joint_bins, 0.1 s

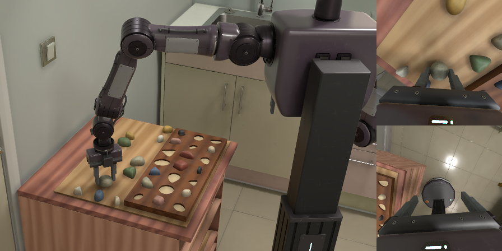R joints -1 1 -31 115 0 -113 31, 373 -43 983, 0 0 -100, 0 -100 0, 110. L joints 5 96 -78 82 -17 15 -74, 152 637 838, 0 -1 -100, 32 -95 1, 46. Torso joints 867. Base. Camera -1308 551 1915, 85 -11 -51, -10 -99 5

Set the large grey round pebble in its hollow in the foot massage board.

128 128 128 128 128 128 128 255 128 138 127 142 130 125 131 94 128 128 128 128
